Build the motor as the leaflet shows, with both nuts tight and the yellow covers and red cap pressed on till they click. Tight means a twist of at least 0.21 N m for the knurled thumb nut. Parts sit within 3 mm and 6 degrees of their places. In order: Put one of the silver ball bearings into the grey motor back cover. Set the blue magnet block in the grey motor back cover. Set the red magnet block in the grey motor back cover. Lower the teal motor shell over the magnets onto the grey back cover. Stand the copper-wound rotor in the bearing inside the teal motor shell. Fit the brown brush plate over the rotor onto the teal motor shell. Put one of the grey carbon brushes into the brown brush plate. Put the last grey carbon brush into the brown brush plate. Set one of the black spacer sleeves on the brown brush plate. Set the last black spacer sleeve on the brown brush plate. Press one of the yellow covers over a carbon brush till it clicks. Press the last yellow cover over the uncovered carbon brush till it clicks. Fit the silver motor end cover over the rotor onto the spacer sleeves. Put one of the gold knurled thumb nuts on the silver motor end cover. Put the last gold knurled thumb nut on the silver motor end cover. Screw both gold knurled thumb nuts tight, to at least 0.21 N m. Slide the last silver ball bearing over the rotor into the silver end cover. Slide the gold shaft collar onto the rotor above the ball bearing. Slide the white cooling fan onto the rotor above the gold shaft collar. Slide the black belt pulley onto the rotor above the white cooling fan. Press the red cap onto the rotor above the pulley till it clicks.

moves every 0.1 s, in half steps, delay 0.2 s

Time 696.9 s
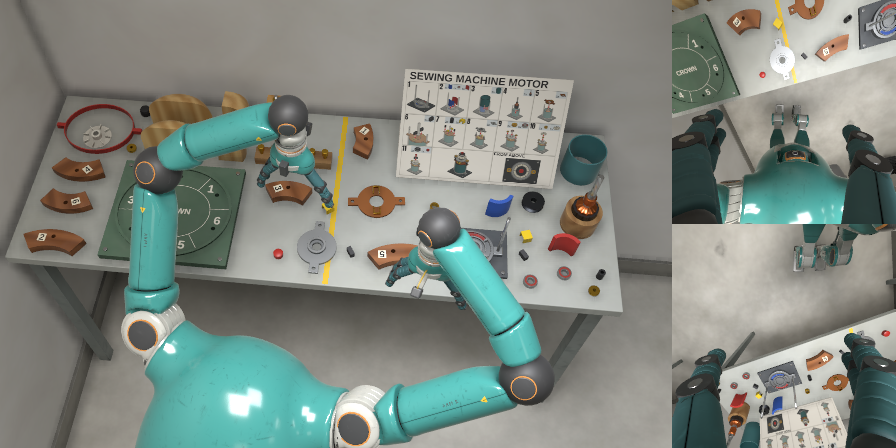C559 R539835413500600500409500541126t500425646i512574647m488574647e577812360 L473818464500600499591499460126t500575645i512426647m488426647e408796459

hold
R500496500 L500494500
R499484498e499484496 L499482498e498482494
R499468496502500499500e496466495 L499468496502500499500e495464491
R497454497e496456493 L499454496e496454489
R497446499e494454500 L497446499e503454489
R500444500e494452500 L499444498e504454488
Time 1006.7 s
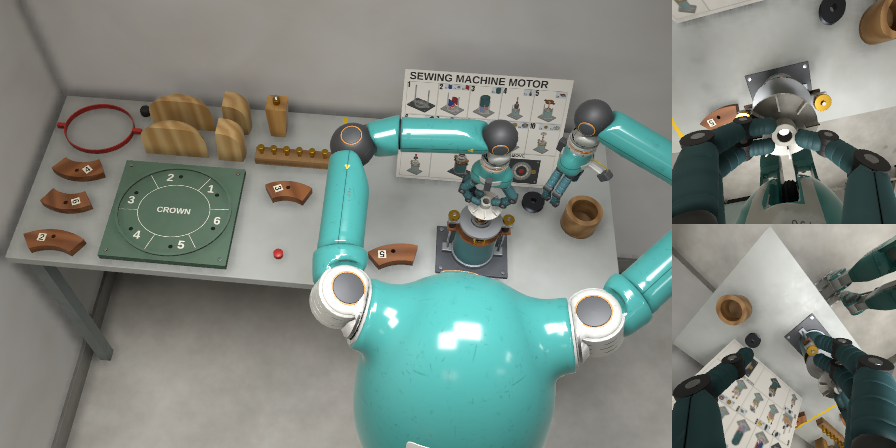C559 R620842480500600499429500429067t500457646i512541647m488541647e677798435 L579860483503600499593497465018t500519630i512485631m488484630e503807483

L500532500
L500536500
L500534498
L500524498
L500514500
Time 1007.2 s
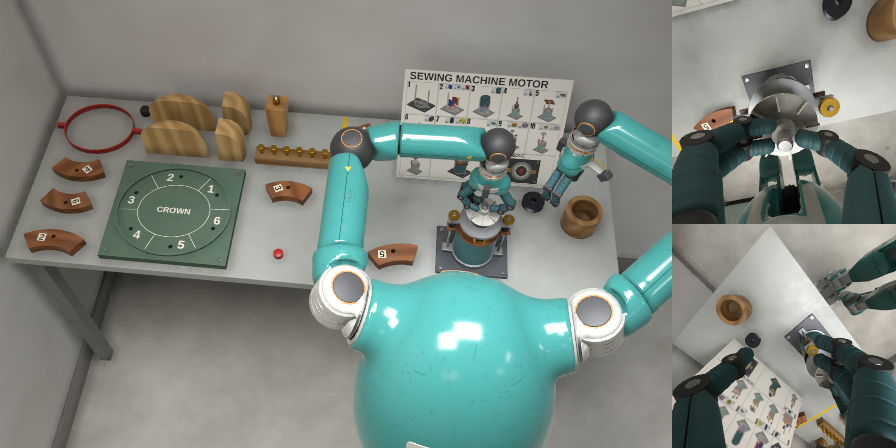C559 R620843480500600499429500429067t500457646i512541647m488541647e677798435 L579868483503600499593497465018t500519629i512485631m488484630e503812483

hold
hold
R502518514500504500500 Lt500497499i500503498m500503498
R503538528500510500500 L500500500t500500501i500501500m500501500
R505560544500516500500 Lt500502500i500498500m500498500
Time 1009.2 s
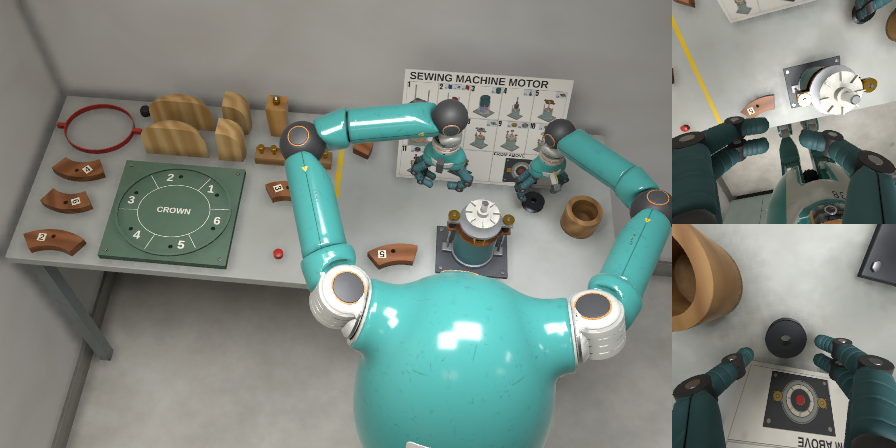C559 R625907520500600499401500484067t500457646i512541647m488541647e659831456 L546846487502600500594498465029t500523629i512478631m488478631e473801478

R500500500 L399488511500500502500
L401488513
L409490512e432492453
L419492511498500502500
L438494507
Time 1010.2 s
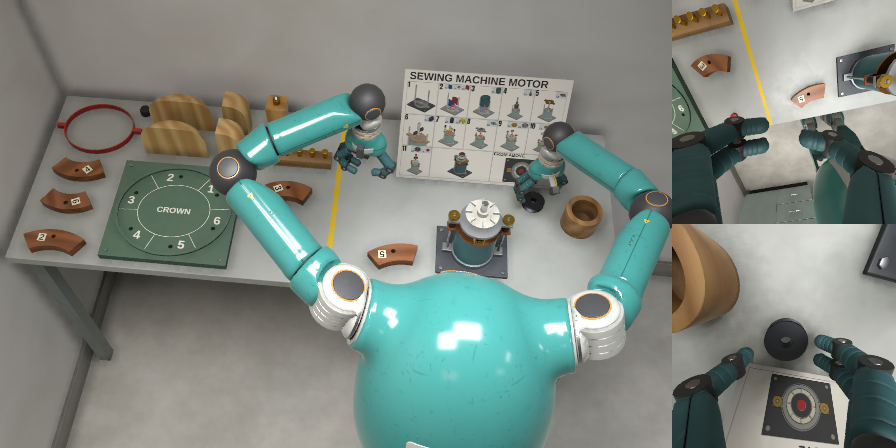C559 R625907519500600500401500484067t500457646i512541647m488541647e659831456 L509842492500600500594500465029t500523629i512477631m488478631e444801461

L500500500
Lt500506507i500494506m500494506
Lt500520515i500478515m500478515
Lt500537517i500461516m500460516
Lt500542509i500457509m500457509
Lt500531502
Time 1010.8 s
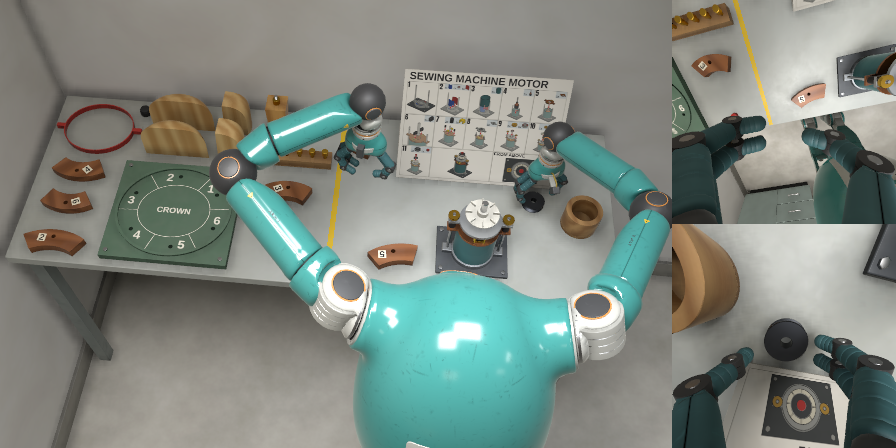C559 R625907519500600500401500484067t500457646i512541647m488541647e659831456 L509842492500600500594500465044t500530637i512470638m488470638e444801461

Lt500517498i500485498m500485498
Lm500495499
hold
R500502500
R498516496
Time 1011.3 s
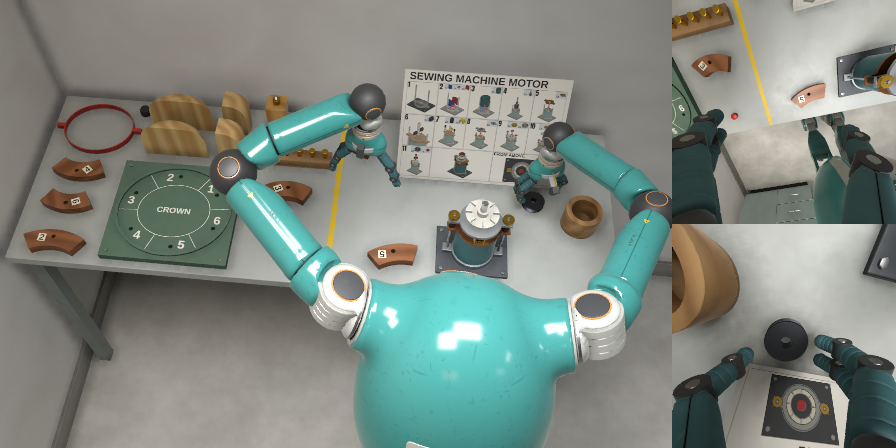C559 R625907519500600500401500484067t500457646i512541647m488541647e659831456 L509842492500600500594500465126t500575646i512426647m488426647e444801461

R497530494
R498536496
R500532500
R502520500
hold
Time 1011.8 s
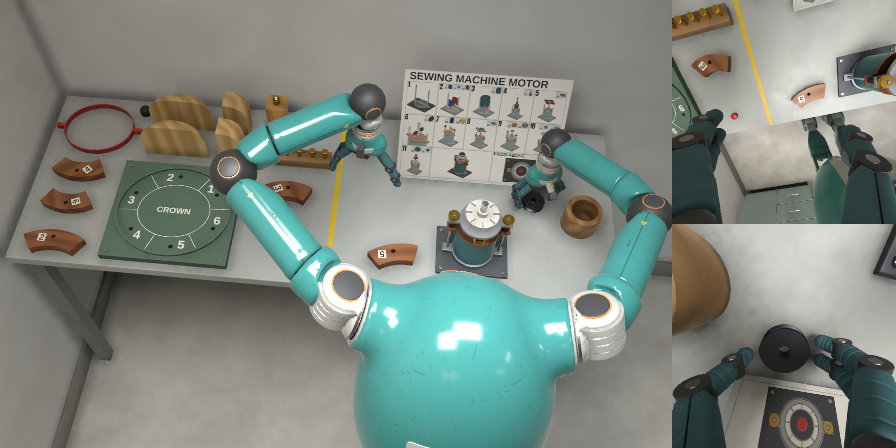C559 R624914519500600500401500484067t500457646i512541647m488541647e658834456 L509842492500600500594500465126t500575646i512426647m488426647e444801461

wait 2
Rt500505500i500495500m500495500
hold
Rt500505500m500495500
Rt500505500i500495500m500495500
Rt500505500i500495500m500495500
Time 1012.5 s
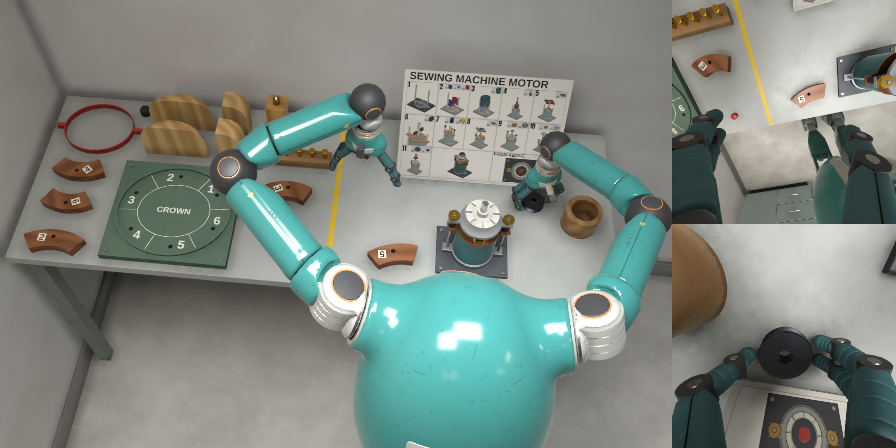C559 R624915519500600500401500484061t500461646i512539647m488538647e658835456 L509842492500600500594500465126t500575646i512426647m488426647e444801461

Rt500505500i500495500m500495500
Rt500505500i500495500m500501500
Rt500500499i500495500m500501500
Rt500501500i500499500m500499500
Rt500505499i500497499m500495499
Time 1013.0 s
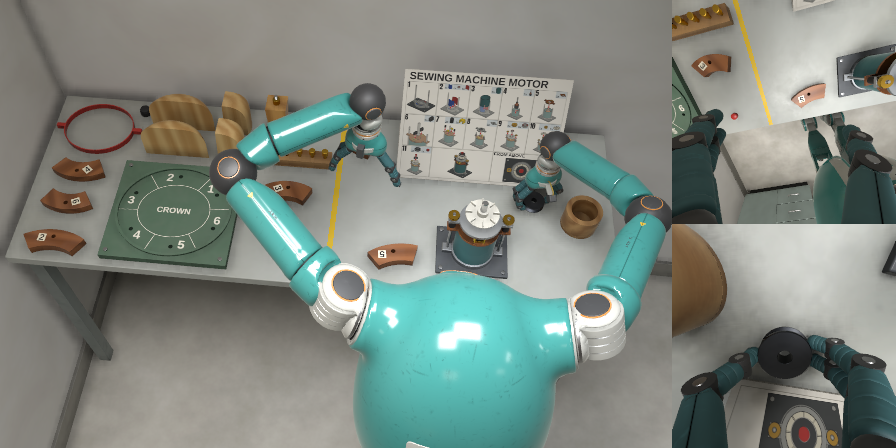C559 R624915519500600500401500484051t500466646i512533647m488534647e658835456 L509842492500600500594500465126t500575646i512426647m488426647e444801461

Rt500509499i500495499m500493499
Rt500511498i500493499m500492499
Ri500493499
Ri500492499m500492499
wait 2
R498480500 Lt500492500i500508500m500509500
R498456498 Lt500488500i500512500m500512500
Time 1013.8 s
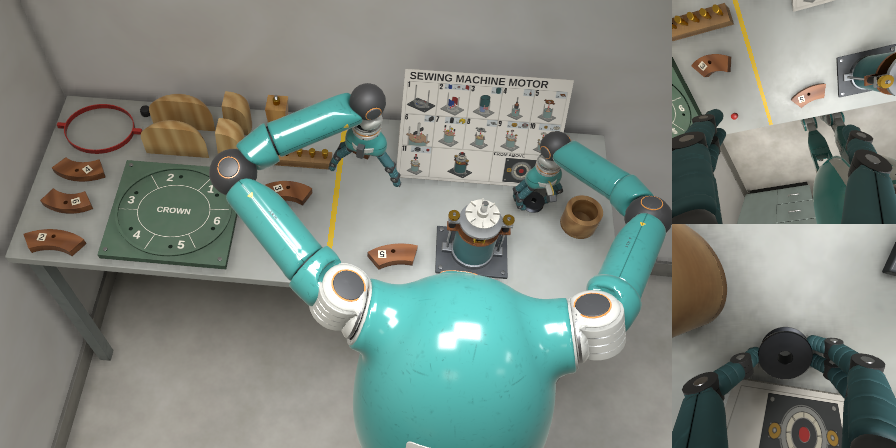C559 R624915519500600500401500484049t500467646i512532647m488534647e658835456 L509842492500600500594500465126t500575646i512426647m488426647e444801461

R489426491500504500500e514456496 Lt500489500i500511500m500511500
R478408480500508500500e515446494 Lt500491499i500511499m500511499
R464400470500512500500e513446492 Lt500493500i500511500m500511500
R456404463498516500500e511450493 Lt500494500i500511500m500511500
R451410457498518500500e506454497 Lt500494500i500512500m500512500
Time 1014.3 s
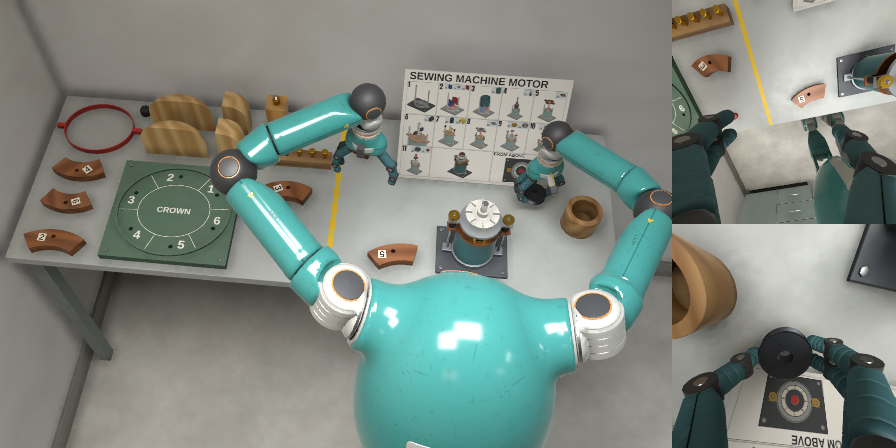C559 R621898516500600500401500488049t500467646i512532647m488534647e661824454 L509842492500600500594500465102t500561646i512442647m488442647e444800461

R447412456498518500500e502456498 Lt500493500i500512500m500512500
R447412454500520500500e498456498 Lt500493500i500512500m500512500
R442414452500522500500e492456501 Lt500492500i500512500m500512500
R440420450498522502500e486458504 Lt500491500i500512500m500512500
R440422450498522502500e483458506 Lt500491500i500512500m500512500
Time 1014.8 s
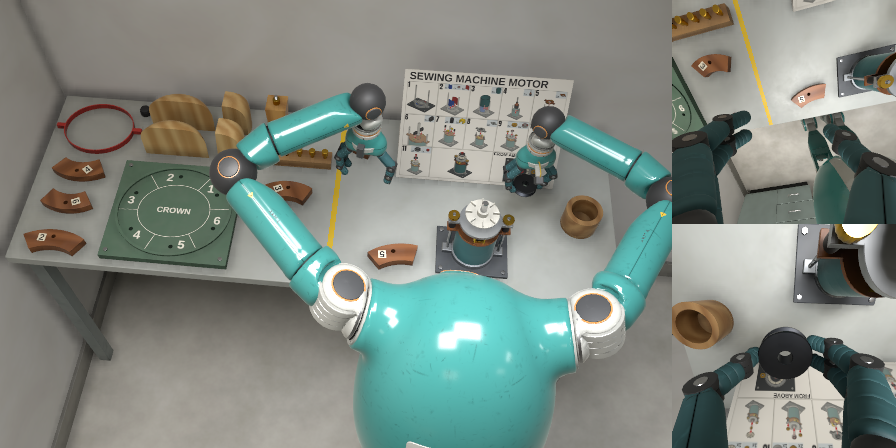C559 R607874504500600500400500506049t500467646i512532647m488534647e661812454 L509842492500600500594500465075t500551646i512459647m488459647e444800461

R438424449500524500500e477458509 Lt500491500i500506500m500506500
R437428445498522500500e469460511 Lt500489500i500505500m500505500
R435434445498520500500e467458510 Lt500488500i500504500m500504500
R438450449500518500500 Lt500488500
R451482459500514500500 Lt500497499i500505499m500505499
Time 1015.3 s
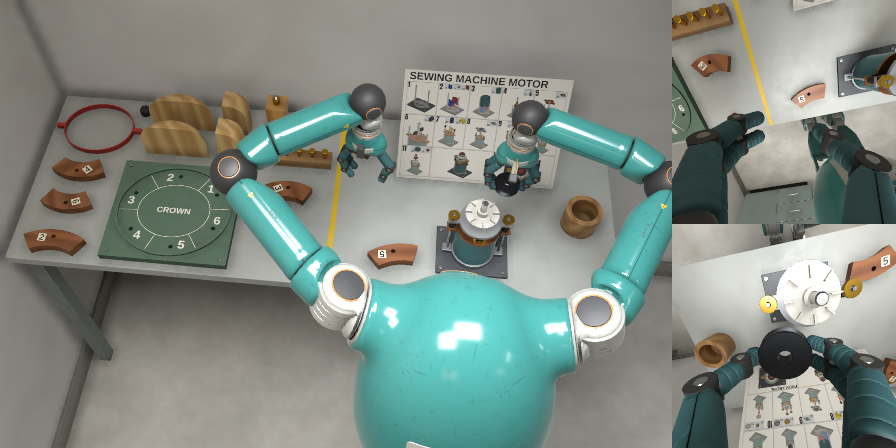C559 R590853490500600500404500526049t500467646i512532647m488534647e655801456 L509842492500600500594500465048t500536646i512471647m488472647e444800461

R469508473498510502500 Lt500497500i500501500m500501500
R485528488 Lt500498500
R496532496500502500500 Lt500497500
R500520498500500500500
R500506500
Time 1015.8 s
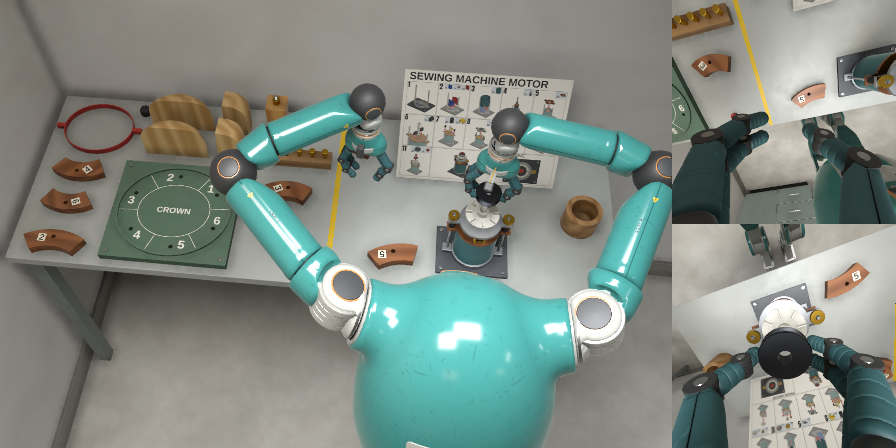C559 R580853482499600500407499536049t500467646i512532647m488534647e651801458 L509842492500600500594500465036t500528646i512475647m488475647e444801461

hold
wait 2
R500500500
R498504498
R498508498
R500510498
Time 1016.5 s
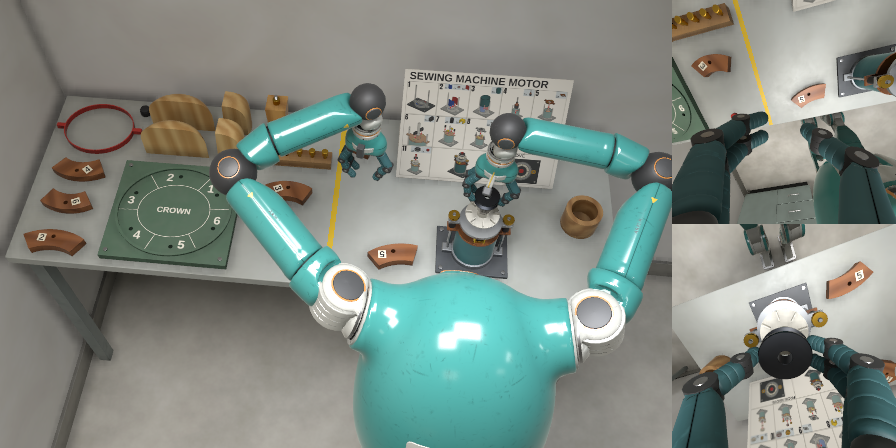C559 R580855482499600500407499535049t500467646i512532647m488534647e651802458 L509842492500600500594500465035t500527646i512475647m488475647e444801461

R500510498
R500508500
R500508500
R500508500
R500510500
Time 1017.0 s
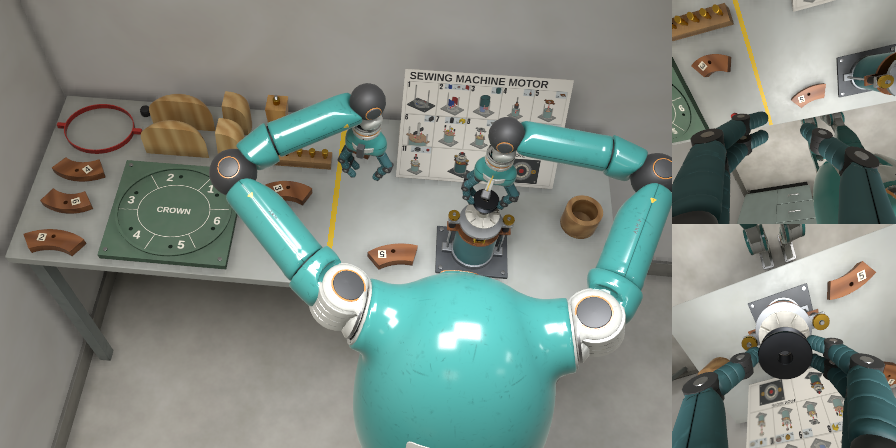C559 R580858482499600500406499535049t500467646i512532647m488534647e651803459 L509842492500600500594500465035t500527646i512475647m488475647e444801461

R500510500
R500508500
R498508500
R498508500
R500510500
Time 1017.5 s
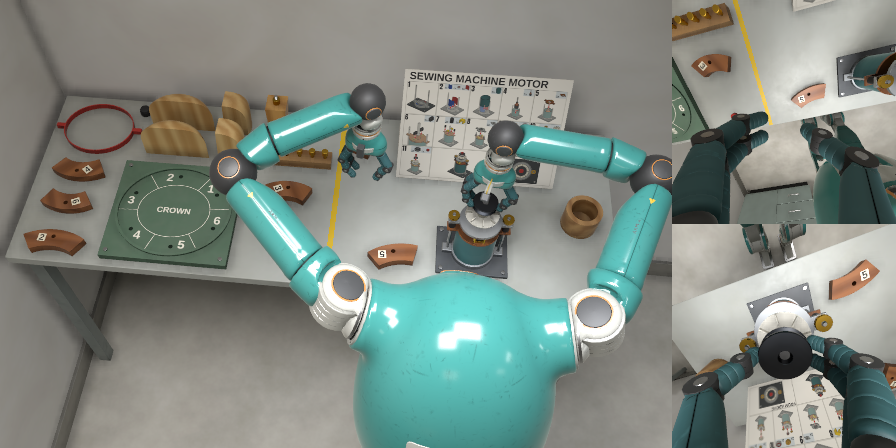C559 R580860482499600500406499535049t500467646i512532647m488534647e651804459 L509842492500600500594500465035t500527646i512475647m488475647e444801461

R500510500
R500510500
R500508500
R500508500
R500506500
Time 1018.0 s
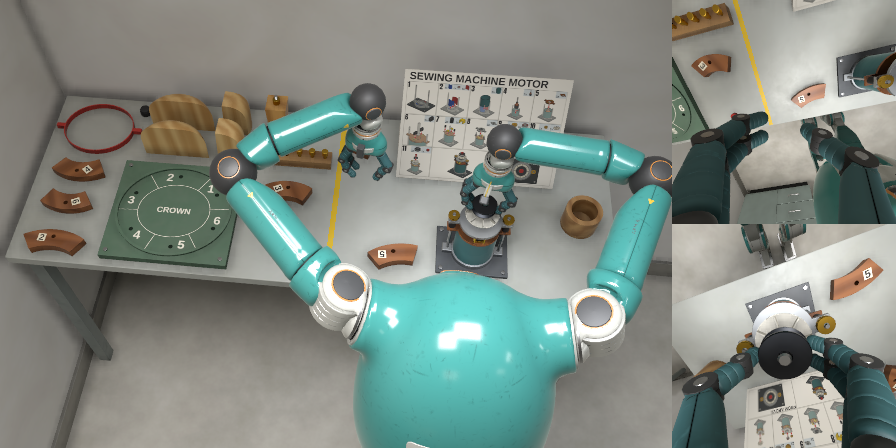C559 R580863482499600500406499535049t500467646i512532647m488534647e651806459 L509842492500600500594500465035t500527646i512475647m488475647e444801461

hold
hold
R500500500500500498500
hold
hold
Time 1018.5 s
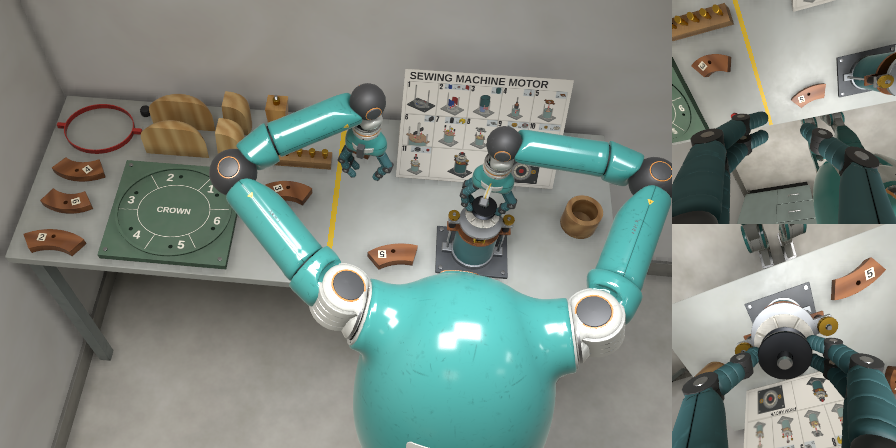C559 R580865482499600500406499535049t500467646i512532647m488534647e651807459 L509842492500600500594500465035t500527646i512475647m488475647e444801461

Rt500507499i500495499m500495499 L486514498
Rt500502500i500499500m500498500 L469532495
R498500500t500499500i500501500m500501500 L451550491
Rt500498500i500502500m500502500 L438564489
Rt500497500i500504500m500504500 L430572488
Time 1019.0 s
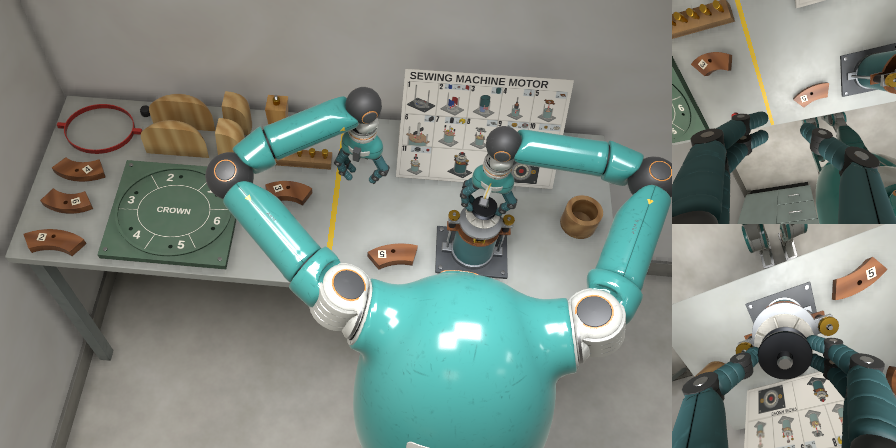C559 R580865482500600500406500535050t500466646i512532647m488534647e651807460 L505847491500600500594500465035t500527646i512475647m488475647e439803457

R500498500t500496500i500505500m500505500 L428574488
R500480500t500493500i500506500 L428574488
R502460502t500495500m500503500 L428574486
R515440512e509464487 L430574486
R533430526 L432574487
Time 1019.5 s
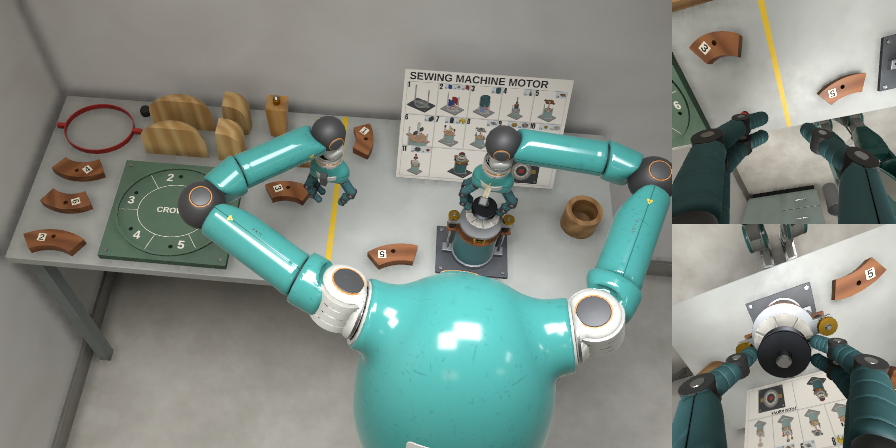C559 R580863482500600500406500535060t500461646i512537647m488538647e651806460 L487865488500600500594500465035t500527646i512475647m488475647e428806444

R555438542500498500500 L432576489
R575454556i500499500m500499500 L432578489
R584468563500500500500t500504499i500497499m500497499 L434578489
R586478567t500502500i500499500m500498500 L438578489
R586486567t500504500i500497500m500497500 L449572490
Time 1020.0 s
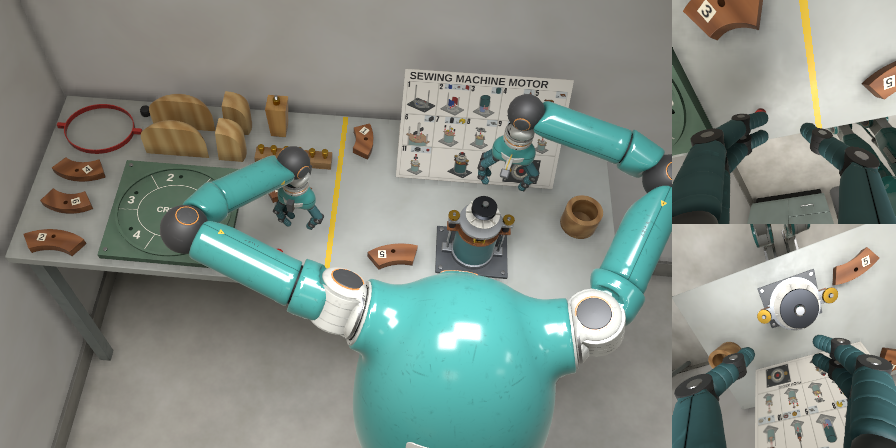C559 R594846492500600500406500535064t500458646i512539647m488539647e658799454 L466888484499600500594500465035t500527646i512475647m488475647e422806430

R586488567t500501500i500500501m500500501 L463564494
R582492563m500501500 L481550496
R575494558t500499500i500501500m500501500e502496498 L496536498
R555496542 L500518500
R535496526
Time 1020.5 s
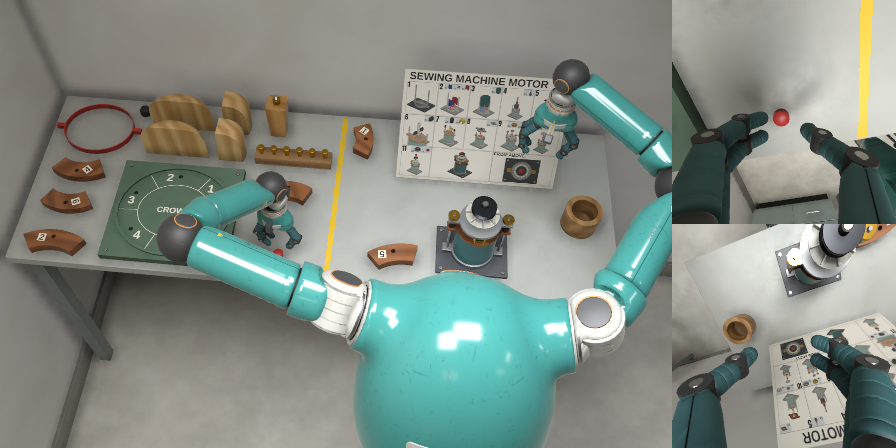C559 R617843510499600499406500535059t500462646i512538647m488538647e661800452 L456905482499600500593501464035t500527646i512475647m488475647e421810429

R518498514
hold
hold
hold
hold
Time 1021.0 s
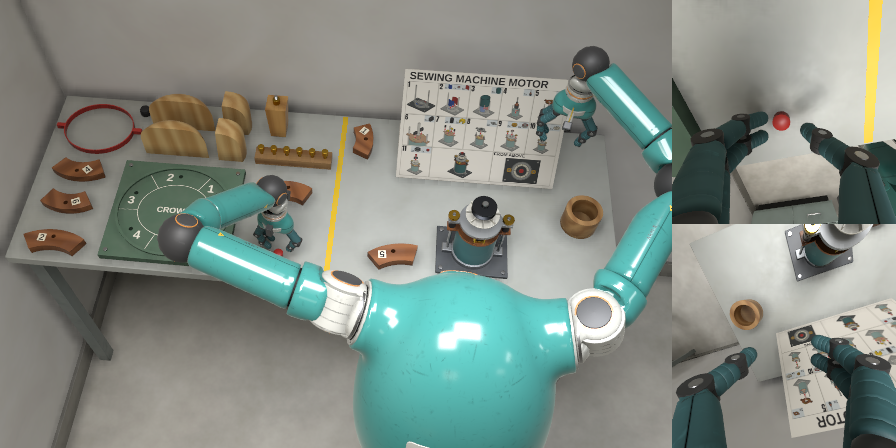C559 R624843515500600500406500535060t500461646i512538647m488538647e660800452 L456906482499600500593501464035t500527646i512475647m488475647e421810429

L495514494
L493530491
L493536493e501506508
L498532498502498498500
L500518500
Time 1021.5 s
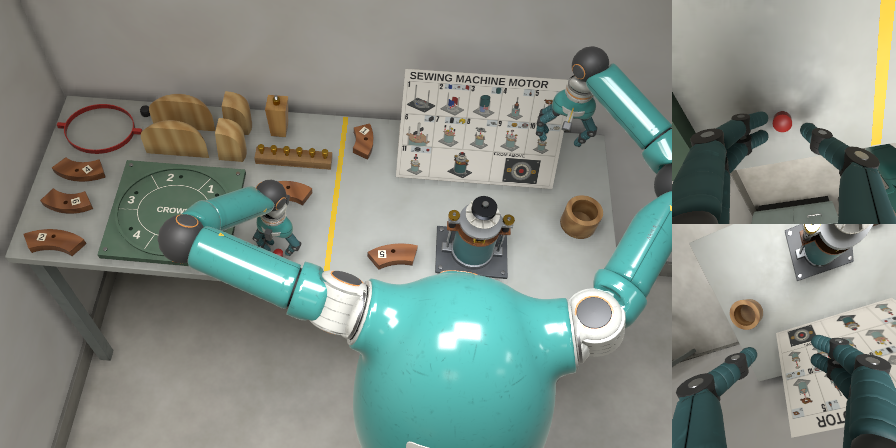C559 R624842515500600500406500535060t500461646i512538647m488538647e660800452 L455911481499600500593501464035t500527646i512475647m488475647e421812430

L500508498500500500500
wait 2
Lt500496500i500504500m500504500
Lt500495500i500505500m500505500
Lt500495500i500505500m500505500
Lt500495500i500505500m500505500
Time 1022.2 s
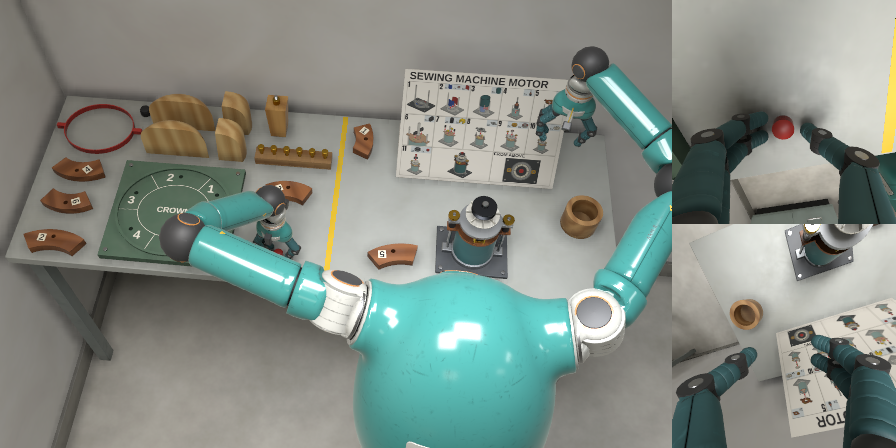C559 R624843515500600500406500535060t500461646i512538647m488538647e660800452 L455914481500600500594501465034t500526646i512475647m488475647e421812431

Lt500495500i500505500m500505500
Lt500495500i500505500m500505500
Lt500495500i500505500m500505500
Lt500500499i500505500m500501500
Lt500496499i500502499m500503499
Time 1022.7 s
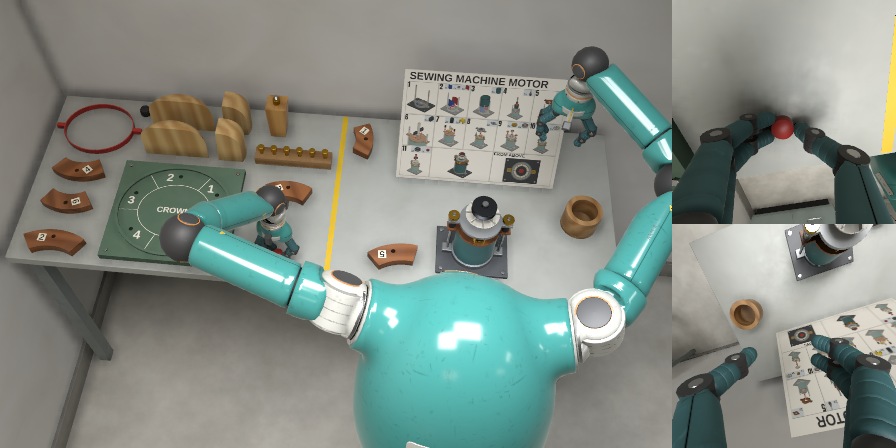C559 R624843515500600500406500535060t500461646i512538647m488538647e660800452 L455914481500600500594501465019t500519646i512483647m488483647e421812431

Lt500493497i500504498m500505498
Lt500490497i500504498m500506498
Lt500492497i500505498
Lt500492497i500506498m500507498
hold
